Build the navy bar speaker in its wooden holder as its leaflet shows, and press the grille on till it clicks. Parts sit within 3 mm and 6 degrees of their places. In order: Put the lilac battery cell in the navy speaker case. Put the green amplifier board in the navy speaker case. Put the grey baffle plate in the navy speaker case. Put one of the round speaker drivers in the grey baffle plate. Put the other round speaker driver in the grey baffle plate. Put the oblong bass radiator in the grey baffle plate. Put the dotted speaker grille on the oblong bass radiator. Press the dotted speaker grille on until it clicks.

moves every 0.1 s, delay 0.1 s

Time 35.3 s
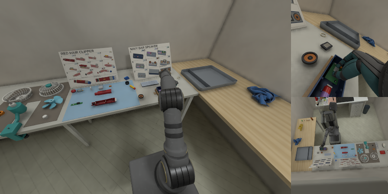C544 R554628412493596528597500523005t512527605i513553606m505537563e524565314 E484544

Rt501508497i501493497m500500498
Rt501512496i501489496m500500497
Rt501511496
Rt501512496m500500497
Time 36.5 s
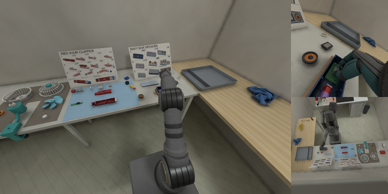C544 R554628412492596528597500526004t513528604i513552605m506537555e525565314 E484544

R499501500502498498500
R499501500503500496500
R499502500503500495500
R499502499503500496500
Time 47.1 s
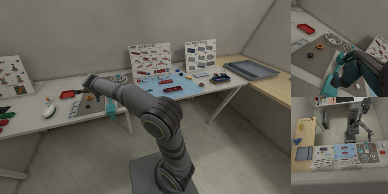C544 R433603355479598498487499599016t514519591i514560591m506536562e516552286 E484544

B500539500
B500533500
B500526500
B500519500
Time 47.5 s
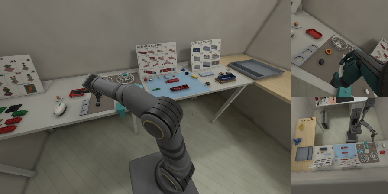C544 R433602351479598498488499599016t514519591i514560591m506536562e514551281 E484544

B500512500
hold
hold
hold
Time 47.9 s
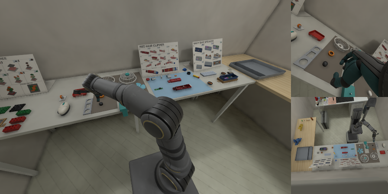C544 R430605356479598498488499599016t514519591i514560591m506536562e509554286 E484544

R492504502500499500500
R482509504500498500500
R470517507500496500500
R461525509500494500500
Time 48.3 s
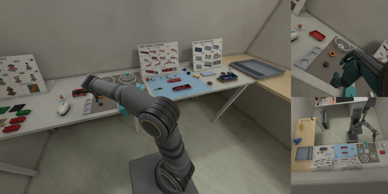C544 R424606353479598497486500599016t514519591i514560591m506536562e506554284 E484544

R455533511500493500500
R451539511500492500500
R452541510500492500500
R455541509500493500500
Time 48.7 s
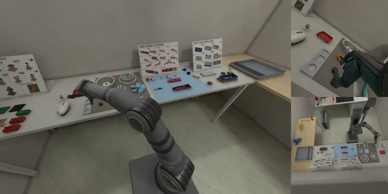C544 R408618356480598495477500597016t514519591i514560591m506536562e493564293 E484544

R463537508500495500500
R472530506
R483520504500498501500
hold
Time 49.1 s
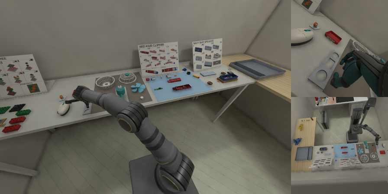C544 R400629363481598494475500597016t514519591i514560591m506536562e486575300 E484544

hold
hold
hold
hold
hold
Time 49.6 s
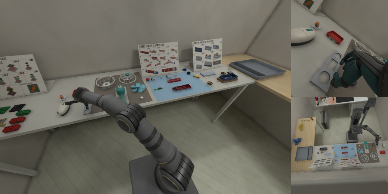C544 R399630363480598494474500597016t514519591i514560591m506536562e486576301 E484544

hold
R497506499
R493512498
R490519497
R490521497
R493518498
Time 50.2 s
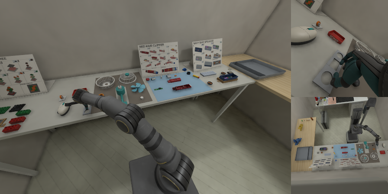C544 R397634362480598494474500597016t514519591i514560591m506536562e483579301 E484544

R496513499
R498509500
R499507500
R500505500
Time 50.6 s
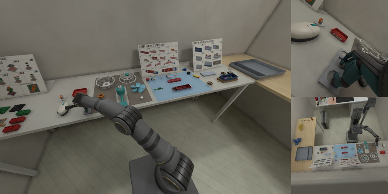C544 R396638362480598494474500597016t514519591i514560591m506536562e482580301 E484544

hold
R501501500
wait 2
Rt500505500i500495500
hold
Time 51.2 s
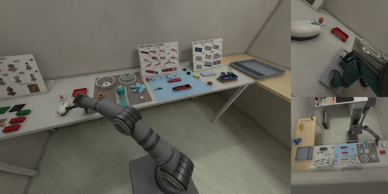C544 R395639362480598494474500597016t514519591i514560591m506536562e482581301 E484544

hold
Ri500495500
hold
Rt500502500i500495500
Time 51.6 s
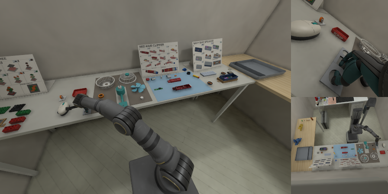C544 R395639362480598494474500597008t514524591i515554591m506536562e482581301 E484544

Rt500502500i500495500
Rt500503500i500495500
Rt500500499i500499499
R501501500t501504498i501496497m500500498
Rt501508496i502492495m500500497
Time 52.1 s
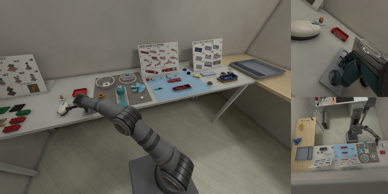C544 R395639362480598494474500597005t514525591i515550592m506536562e482581301 E484544

Rt501509496i502491495
R500501501t501510496i502490495m500500497
R500501501m500500497
hold
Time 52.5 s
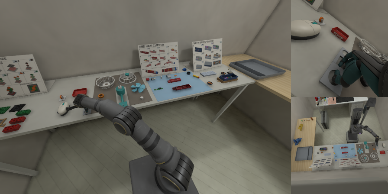C544 R393639357480598494472500596004t515526590i516550591m506536559e480580298 E484544

Rm500500497
hold
hold
R505492497500501499500m500500498
R509482495501503498500
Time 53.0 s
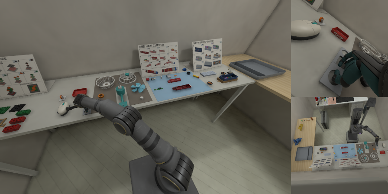C544 R393639357480598494472500596004t515526590i517550591m506536555e480580298 E484544

R517467494501507498500
R524454495501510498500m500501499
R530445498500514500500
R533440501500517501500
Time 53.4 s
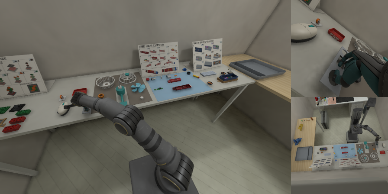C544 R400630360481598497481500598005t515526591i517549591m506537553e486573297 E484544

R536438505500520502500
R538437507500521503500
R539438509500522504500
R540439510500522505500
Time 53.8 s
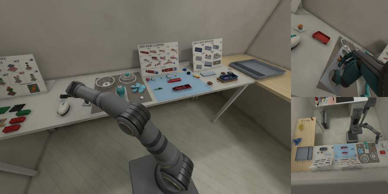C544 R410613361479598500499499600005t515526591i517549591m506537553e490567294 E484544

R542444511500522505500
R542449511501521506500
R540460509501518505500
R535471507501514505500
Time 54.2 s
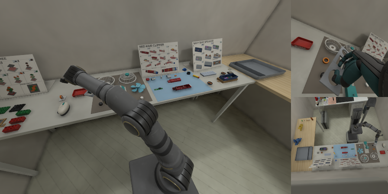C544 R423594364474596507524500597005t515526591i517549591m506537553e496561291 E484544

R525483504
hold
hold
hold
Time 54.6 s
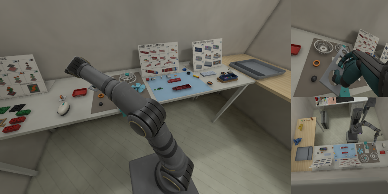C544 R428587362471595510532500595005t515526591i517549591m506537553e498558286 E484544

hold
hold
B500499500
B500494500
B501488500
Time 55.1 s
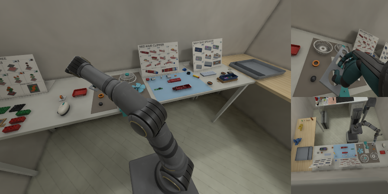C544 R428587362471595510532500595005t515526591i517549591m506537553e499558286 E484544

B502481500
B502475500
B502469500
B503463500
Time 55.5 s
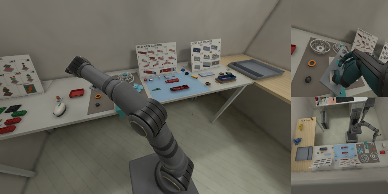C544 R437585361471595510533500594005t515526591i517549591m506537553e507555285 E484544

B503457500
B504452500
B504448500
B504443500
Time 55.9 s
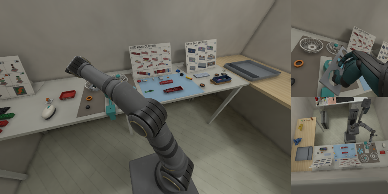C544 R442586366471595510532500595005t515526591i517549591m506537553e515557292 E484544

B504439499
B505435499
B506432500
B506429500
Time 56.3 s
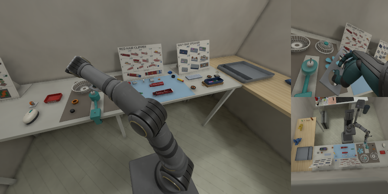C544 R435585367471595510532500595005t515526591i517549591m506537553e505556292 E484544

Rt501510495m500501499 B505427500
B505426500
B506425500
B506424500
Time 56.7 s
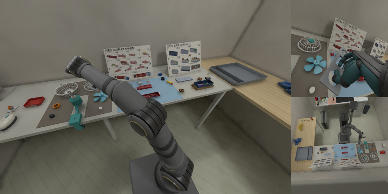C544 R433585365471595510532500595005t515526590i517549591m506538552e503556290 E484544

B506424500
B506425500
B505427499
B505428499
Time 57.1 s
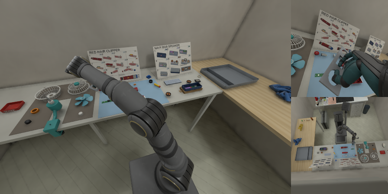C545 R438587366471595509531500595005t515526590i517549591m506538552e513558293 E484544

B505431500
B505433500
B505437500
B505441500
